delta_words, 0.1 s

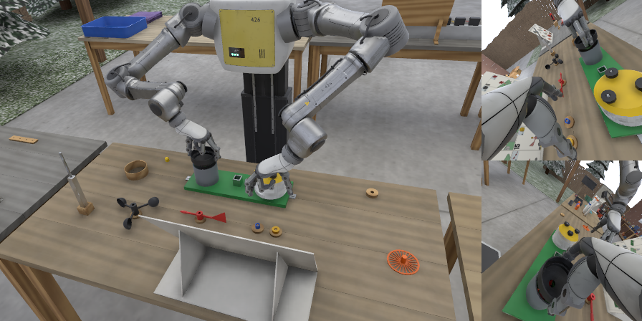R -185 715 1026, 3 100 2, 93 -2 -37, 90, tips 10 -3 134, 25 106 137, 7 101 135, -11 47 60. L 42 714 809, 0 100 0, 100 0 -5, 104, tips 9 10 133, 26 -112 135, 7 -112 135, -11 -43 71. Base. Camera 847, -4 59 81, 100 7 0

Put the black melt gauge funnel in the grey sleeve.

R right 0 tipaway 0 close 15t497512501i500499500m501494499r500499501 L right 0t500500500i500501500m500500500r500500500 B500500500
